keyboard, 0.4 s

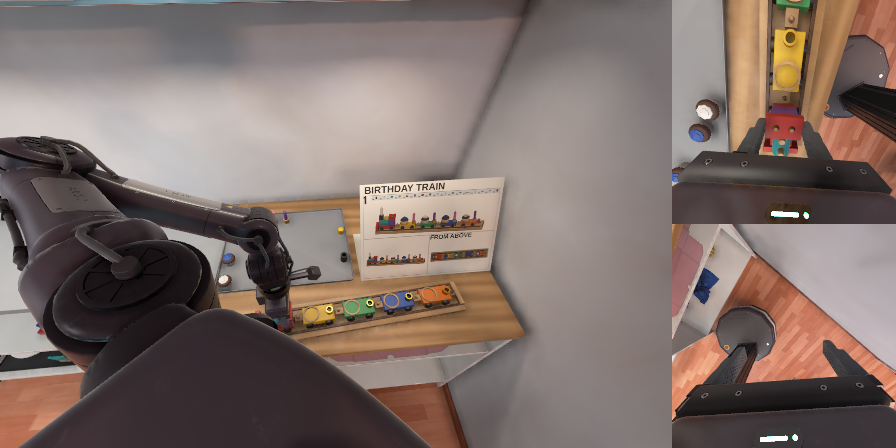R 409 451 -166, 0 100 0, 74 0 -67, 110. L -132 630 272, 0 100 0, 16 0 -99, 51. Base. Head 42 48. Camera 723, 0 74 67, 100 0 0

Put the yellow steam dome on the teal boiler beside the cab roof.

L> r3 z13
